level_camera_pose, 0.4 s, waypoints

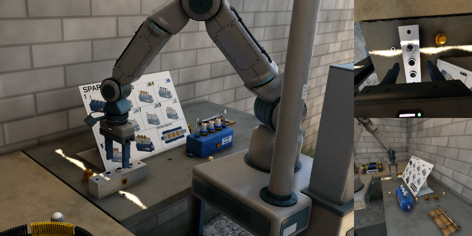R -162 499 1026, 0 100 1, -73 0 69, 67. Base. Camera 587, 1 33 94, 100 -4 0
R459625506500600501427500569067 B500500500

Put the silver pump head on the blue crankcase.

R461634506
